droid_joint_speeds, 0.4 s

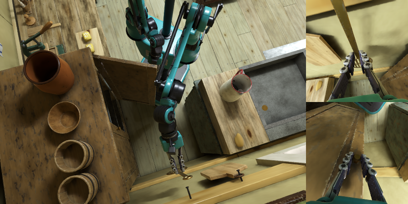R joints -59 5 162 -19 69 45, 267 59 59, 45 14 -88, -30 95 0, 25. L joints 8 17 95 -44 48 -124, 705 410 419, 59 60 -53, 72 -69 1, 15. Torso joints 158. Camera 691 275 1334, -20 -10 -97, -47 88 0

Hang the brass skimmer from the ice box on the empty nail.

[0.00, 0.00, 0.00, 0.00, 0.00, 0.00, 0.88, 0.00, 0.00, -0.01, -0.02, -0.02, -0.01, 0.94, 0.000]
